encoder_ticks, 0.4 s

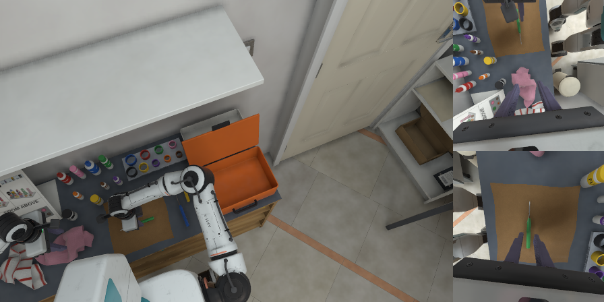R joints 98 6 -115 91 98 -66 0, 417 14 51, 0 0 -100, 99 -13 0, 28. L joints 112 57 -101 114 104 -92 -34, 407 253 218, 0 0 -100, -100 0 0, 50. Torso joints 352. Base. Camera 63 -234 1281, 38 -15 -91, -38 -93 -1
3159,2115,741,3086,3158,1296,2044,28,3321,2697,896,3343,3230,1002,1658,50,352,0,0,2048

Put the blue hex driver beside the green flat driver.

3184,2181,731,3164,3147,1303,2238,28,3321,2697,896,3343,3230,1001,1658,50,352,0,0,2048
